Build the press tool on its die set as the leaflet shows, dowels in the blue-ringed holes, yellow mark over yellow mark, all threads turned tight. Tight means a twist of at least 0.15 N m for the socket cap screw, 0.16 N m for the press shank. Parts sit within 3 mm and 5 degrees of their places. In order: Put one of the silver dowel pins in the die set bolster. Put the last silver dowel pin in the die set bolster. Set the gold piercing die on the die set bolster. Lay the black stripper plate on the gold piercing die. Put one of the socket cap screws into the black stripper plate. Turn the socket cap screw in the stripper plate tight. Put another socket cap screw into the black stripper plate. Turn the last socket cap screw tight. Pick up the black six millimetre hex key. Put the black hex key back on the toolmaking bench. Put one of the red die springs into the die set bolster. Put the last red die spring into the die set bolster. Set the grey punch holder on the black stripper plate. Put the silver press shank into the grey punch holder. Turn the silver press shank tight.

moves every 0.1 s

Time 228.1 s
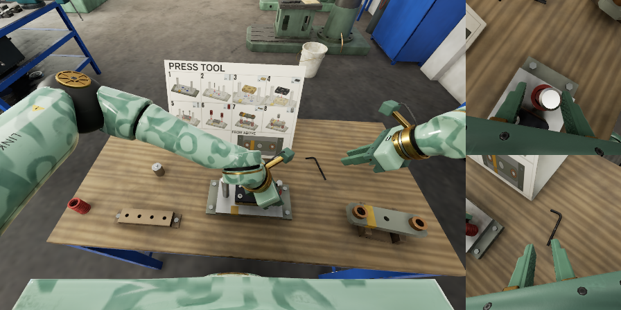C554 R582605324465587536571500571024e643542247 L536625307549586513526500403050e444548309 E500554

L489480497
L483471497e482475501
L478465496500499500500e476470500
L471465496e468471497
L464470496499499500506e462473493
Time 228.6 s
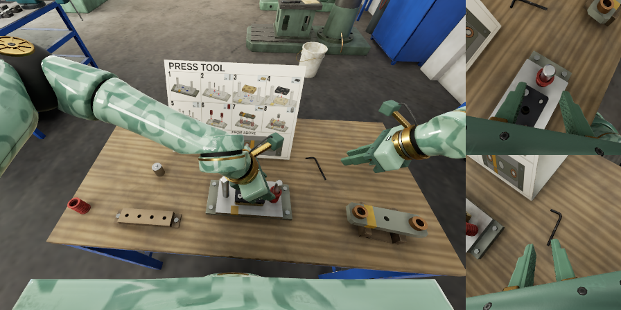C554 R582605324465587536571500571024e643542247 L528611306549586514527501404050e433536309 E500554

R499499500 L458476496499498500500e458479488
L453482496500498501500
L450487496500498501500
L448491495499497501500
L448494496499497501500e447493468
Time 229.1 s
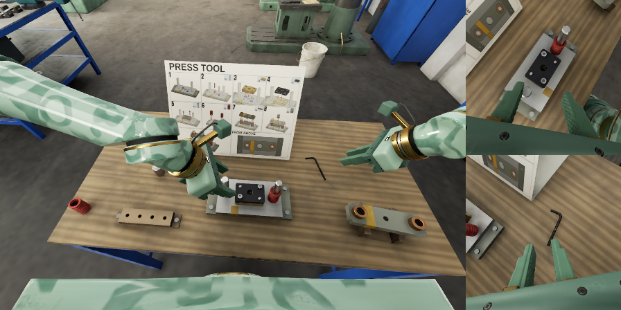C554 R582606324465587536571500571024e643542248 L500600303548586516531500405056e406528299 E500554

L447497496499497500500e450492462
L446499496500497500500e451495456
L447500497500497501500e453504451
L448501498500497501500e455512444
L448503497499497501500e460519439
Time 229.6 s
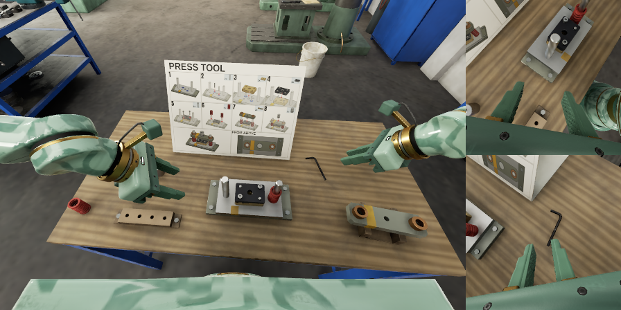C554 R582605324465587536571500571024e643542247 L471599301547586519536500407056e379529272 E500554

L447504496499496501500e468523435
L448505496500496501500e476523434
L448506497500497501500
L448507498499497501500
L448508497499497501500
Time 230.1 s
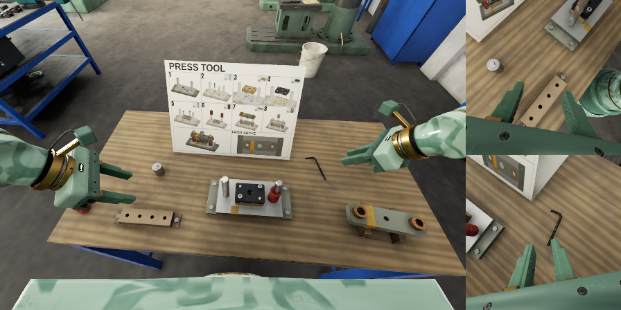C554 R582605324465587536571500571024e643542248 L443601299546586521542500409056e368540238 E500554

L448509497500497501500
L448510498500497501500
L448511498499497500500
L448512498499497500500e504505475
L448513498500497501500e504505480
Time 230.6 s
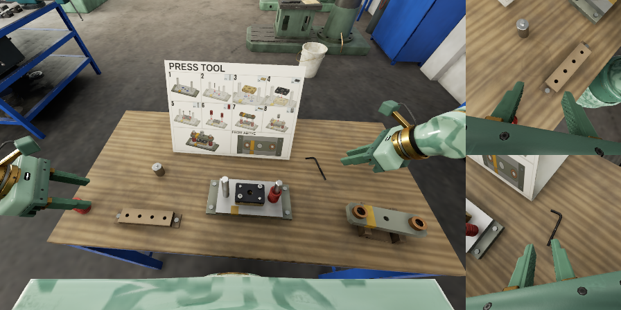C554 R582605324465587536571500571024e643542248 L418606298545586523546499411056e369544217 E500554

L448515498500498501500e503504487
L451517498500498501500
L459521500
L469523502500499501500
L483520503499499501500
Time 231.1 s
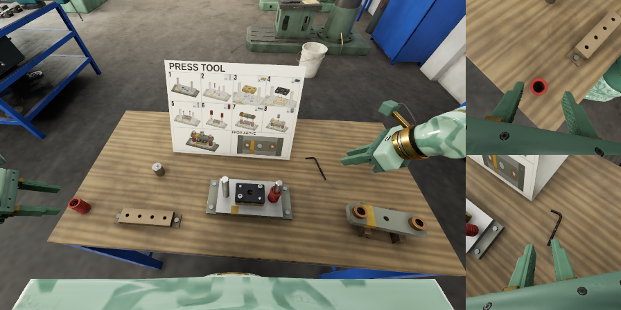C554 R582605324465587536571500571024e643542248 L393616297544586525549500413056e370545216 E500554

L494514502
L499507501
hold
hold
hold
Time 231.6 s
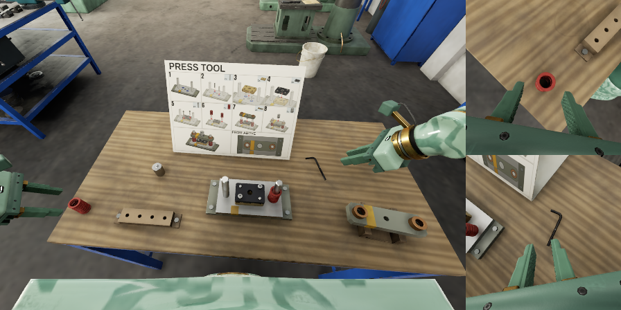C554 R582605324465587536571500571024e643542248 L390621298543587524550500413056e369544218 E500554

L503504500
L506510501501499500500
L510516502e498496511
L512520504e496491519
L510518504
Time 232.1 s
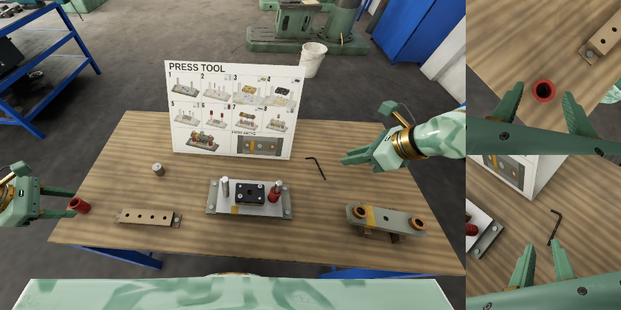C554 R582605324465587536571500571024e643542248 L394629299543587525550500414056e368542224 E500554

L507513504
L503506502
hold
hold
L500500500500500500460
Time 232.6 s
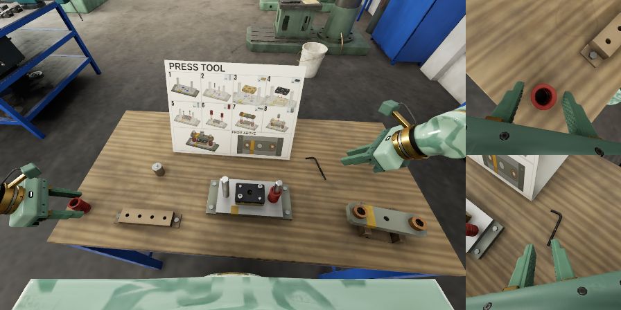C554 R582605324465587536571500571024e643542248 L396631300543587526551500414056e368542227 E500554

L500500500500500500460
L500499500500500500460
hold
hold
hold
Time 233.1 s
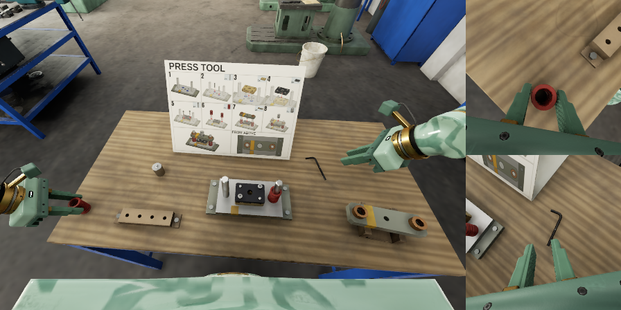C554 R582605324465587536571500571024e643542248 L396631300543587525551500414035e368542227 E500554

L500500500500500500465
hold
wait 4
L501495500
L502488500
L509478500500502500500
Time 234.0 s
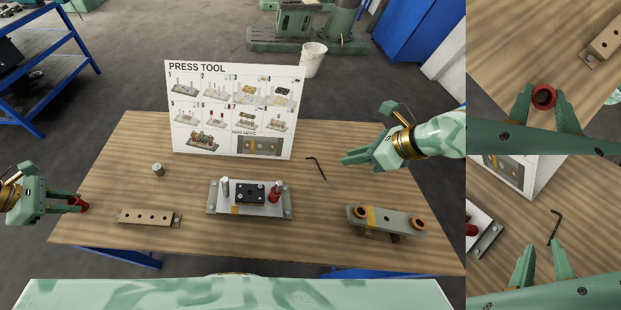C554 R582605324465587536571500571024e643542248 L396627300543587525550500414031e368542226 E500554

L519470501500504500500
L531470502500505500500
L540473503500507501500
L544476503500509501500
L546478503499509500500
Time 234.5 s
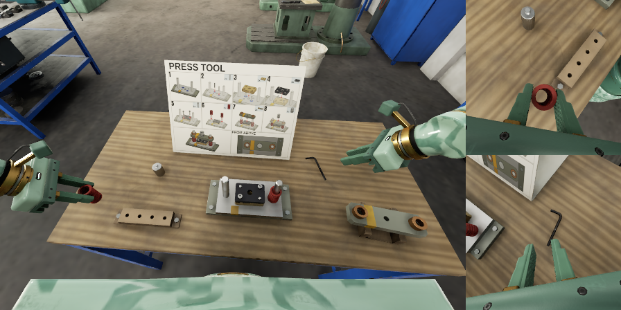C554 R582605324465587536571500571024e643542248 L416613302544588519539501408031e368541226 E500554

L547479503499510500500
L548481503500512500500
L548482503500512500500
L549482503500512500500
L549483502500513500500
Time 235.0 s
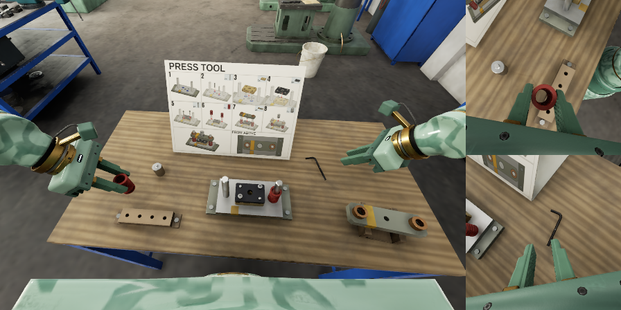C554 R582605324465587536571500571024e643542248 L443603304546588509517500402031e369539245 E500554

L550484502500514500500e513491550
L550484503500513499500e518490551
L549485503500512499500e523491550
L550487503500512498500e527491549
L550487503500512498500
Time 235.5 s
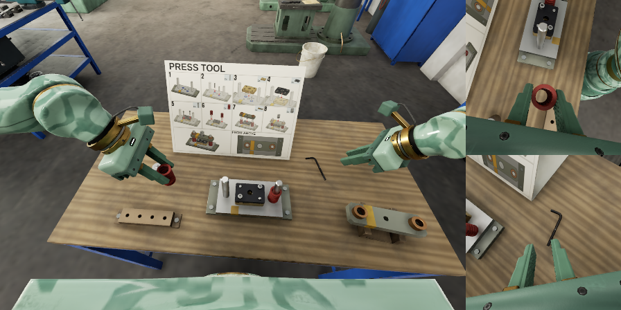C554 R582605324465587535571500571024e643542248 L471595306547588496493500400031e379534273 E500554

L550488503500511498500
L550490504500510498500
L549495504500508498500
L547500504500506498500
L537508503500505498500
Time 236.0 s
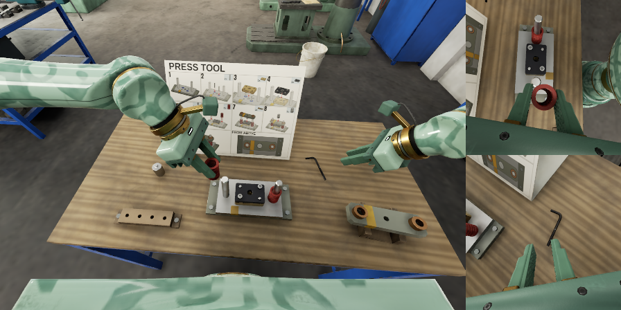C554 R582605324465587536571500571024e643542248 L495592308548587488477499403031e400533295 E500554

L525514503501503499500
L512515502501501499500
L503511501
L499506500
L499502500
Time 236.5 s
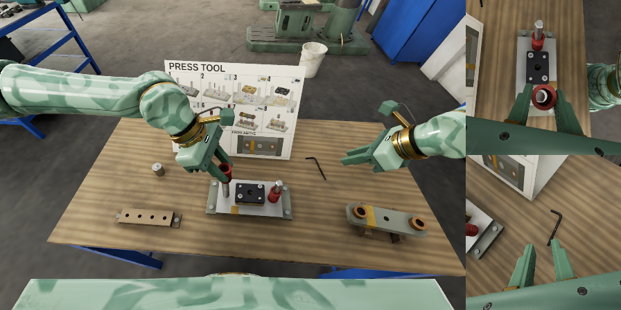C554 R582605324465587536571500571024e643542248 L502598308549586487475500403031e406537300 E500554

hold
hold
L499501500500500501500
L499503501
L499506501501500501500
L499509501501500501500
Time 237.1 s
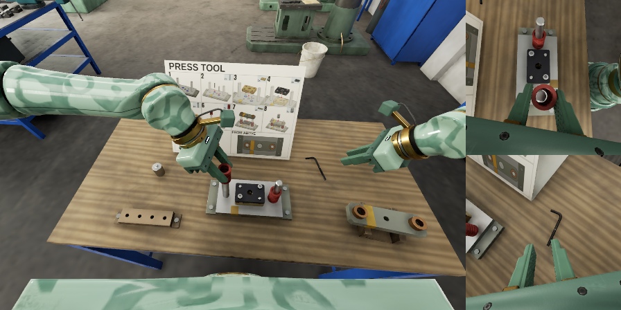C554 R582605324465587536571500571024e643542248 L502600309547587488475500403031e407537300 E500554

L499514500
L499520500e502507501
L500525500
L500527500
L499529500
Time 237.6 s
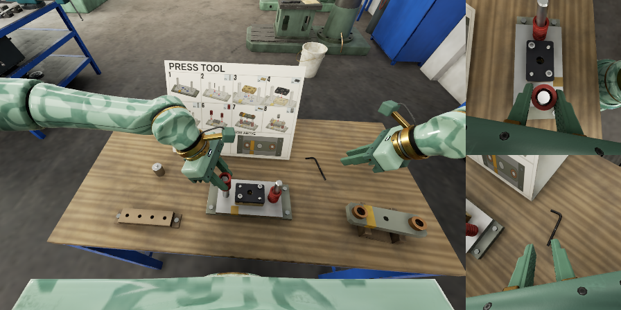C554 R582605324465587536571500571024e643542248 L502611309547587488474500403031e409543301 E500554

L499528500
L500524500
L500519500
L499513500
L499507500
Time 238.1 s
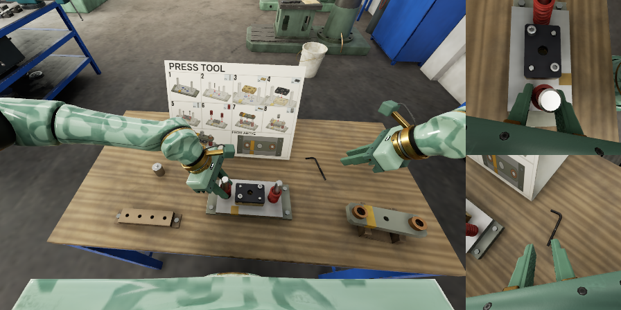C554 R582605324465587536571500571024e643542248 L502625309547587488475500403031e410550300 E500554

L500503500
hold
hold
R504501494500498499500
R510501487499496497500 L500501500500500501519
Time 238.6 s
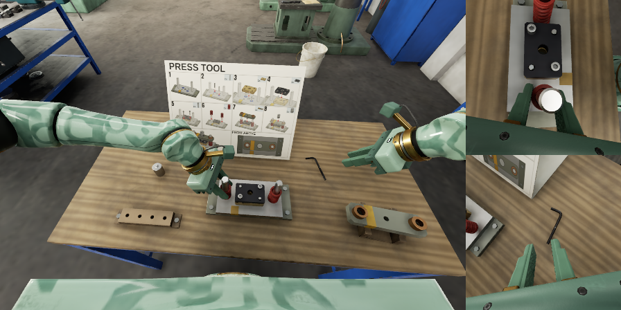C554 R583606322465587535569499572024e644542247 L502625309547587488474500403032e410551300 E500554

R518502476497492494500 L499500500
R525503466496487492500 L498497500
R529503459494482489500 L494489501
R531504457493479488540 L489481502500499500500
R530506457492478488540 L481475505500495501500
